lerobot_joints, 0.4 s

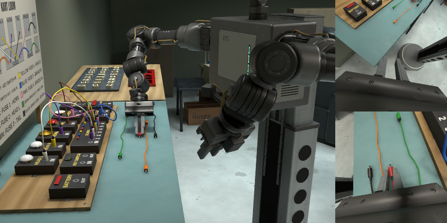R joints 85 64 -115 131 -27 -12 73, 408 -217 16, 23 60 -77, 93 -37 0, 12. L joints 103 75 -95 103 -70 37 44, 461 389 180, 6 -64 -77, -99 -10 0, 23. Torso joints 707. Base. Camera 883 1103 536, -39 -87 -30, -91 41 -1
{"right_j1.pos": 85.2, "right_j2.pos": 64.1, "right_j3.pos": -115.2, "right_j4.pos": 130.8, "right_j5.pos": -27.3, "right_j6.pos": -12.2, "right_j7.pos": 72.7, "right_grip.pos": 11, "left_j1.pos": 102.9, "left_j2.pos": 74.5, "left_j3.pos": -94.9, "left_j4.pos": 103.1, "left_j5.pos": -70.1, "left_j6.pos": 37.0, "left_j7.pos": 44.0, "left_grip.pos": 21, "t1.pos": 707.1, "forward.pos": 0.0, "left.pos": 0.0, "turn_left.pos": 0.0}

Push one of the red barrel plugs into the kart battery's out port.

{"right_j1.pos": 89.3, "right_j2.pos": 64.7, "right_j3.pos": -113.5, "right_j4.pos": 133.7, "right_j5.pos": -31.2, "right_j6.pos": -11.4, "right_j7.pos": 75.2, "right_grip.pos": 0, "left_j1.pos": 102.9, "left_j2.pos": 74.6, "left_j3.pos": -94.9, "left_j4.pos": 103.1, "left_j5.pos": -70.1, "left_j6.pos": 37.0, "left_j7.pos": 44.0, "left_grip.pos": 20, "t1.pos": 707.2, "forward.pos": 0.0, "left.pos": 0.0, "turn_left.pos": 0.0}
